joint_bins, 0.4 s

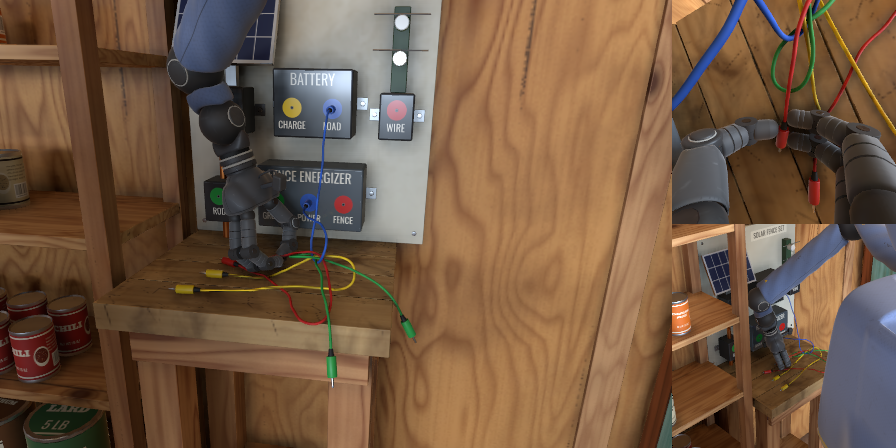R joints 104 -2 -132 89 -67 6 4, 780 12 782, 13 -32 -94, -99 7 -16, 9, tips 0 -18 159, 15 12 161, -15 15 161. Torso joints 675. Camera 160 -465 1093, 83 48 -29, 50 -86 2

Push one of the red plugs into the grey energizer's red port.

128 128 128 128 128 128 128 0 128 144 119 128 118 122 128 114 122 128
